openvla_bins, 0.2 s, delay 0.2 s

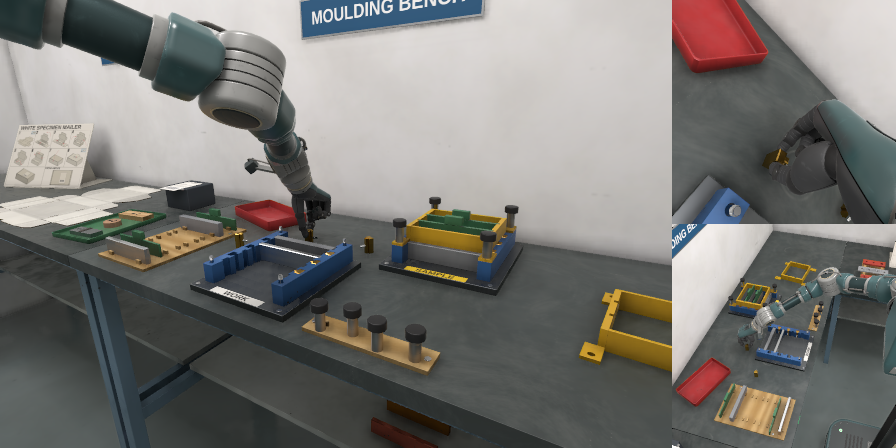R -68 15 981, 3 95 31, 39 -29 87, 4, tips 15 34 124, 15 62 125, 6 44 74, -10 40 65, -21 39 59. Base. Camera 347, -3 -95 -30

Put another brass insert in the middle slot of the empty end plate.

124 114 119 128 129 128 0 128 128 128 128 128 128 128 128 126 128 128 127 128 128 127 128 128 128
